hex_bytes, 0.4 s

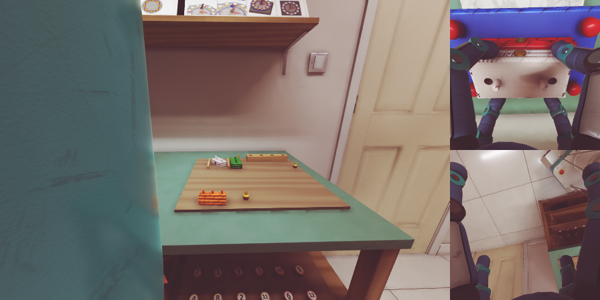R 367 -210 -329, 0 100 0, -51 0 86, 126, tips 0 -73 123, 72 0 123, 0 72 123, -72 0 123. L -447 92 549, 0 100 0, -73 0 -69, 70, tips 0 42 123, 41 0 123, 0 -41 123, -40 0 123. Base. Head 60 16. Camera 1037, 0 27 96, 100 0 0

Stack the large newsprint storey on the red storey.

8008008008008008000008008008008008008008008008008008008008118037F880080080077880089A8178DA7E68267E67328277327E6826800800800800800
